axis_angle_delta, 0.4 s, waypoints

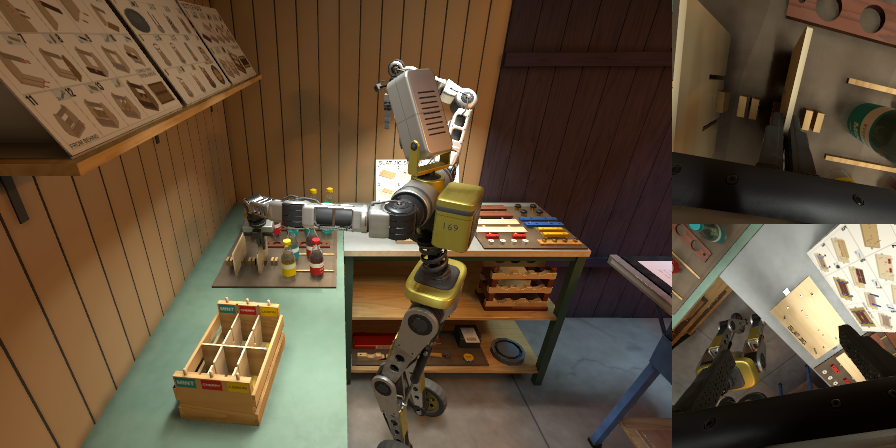R 302 -357 509, 0 0 -100, 0 -100 0, 110. L 623 147 93, 12 -21 -97, -88 -48 -1, 4. Base. Camera -245 1105 826, 43 -78 -45, -87 -49 0

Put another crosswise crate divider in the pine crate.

left position: 0.0 0.1 3.3; rotation: -0.65 0.76 -0.06 0.5; gripper: 0.0
base: 0.0 0.0 0.0
